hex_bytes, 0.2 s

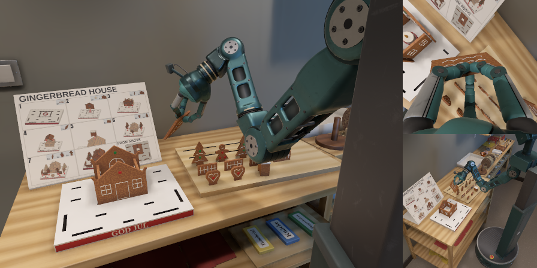R -67 248 810, -42 83 37, 75 8 65, 3, tips 0 -8 151, 6 4 151, -13 8 152. Base. Camera 448, -1 36 93, 100 2 0

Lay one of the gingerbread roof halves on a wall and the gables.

87C55383194D869675FFF800800800800800800800800800800800800
